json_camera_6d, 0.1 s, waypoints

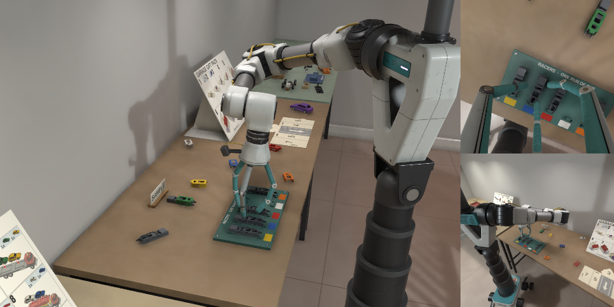R 46 152 1348, -12 92 38, 35 -32 88, 49, tips 0 -29 200, 27 16 199, -27 16 200. Base. Camera 746, 3 -91 -41
{"arm": {"position": [0.046, 0.152, 1.348], "rotation": [-0.929, -0.234, 0.287, 0.352, -0.318, 0.880], "gripper": 0.049, "thumb": [0.000, -0.029, 0.200], "index": [0.027, 0.016, 0.199], "middle": [-0.027, 0.016, 0.200]}, "base": [0.000, 0.000, 0.000]}

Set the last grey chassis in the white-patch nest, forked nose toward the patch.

{"arm": {"position": [-0.033, 0.131, 1.316], "rotation": [-0.477, -0.431, 0.766, 0.814, 0.113, 0.570], "gripper": 0.049, "thumb": [0.000, -0.030, 0.200], "index": [0.027, 0.016, 0.199], "middle": [-0.027, 0.015, 0.200]}, "base": [0.000, 0.000, 0.001]}
